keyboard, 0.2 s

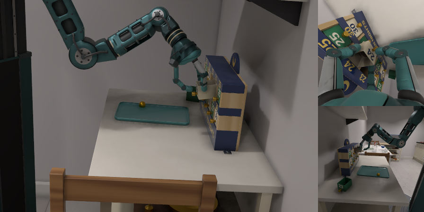R 149 409 1307, 40 91 2, -53 21 82, 49, tips 0 -37 152, 18 10 148, -35 20 152. Base. Camera 583, 2 35 94, 100 -7 0

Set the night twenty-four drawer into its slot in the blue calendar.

> d12 r5 j4 x15 middle 0 0 -1
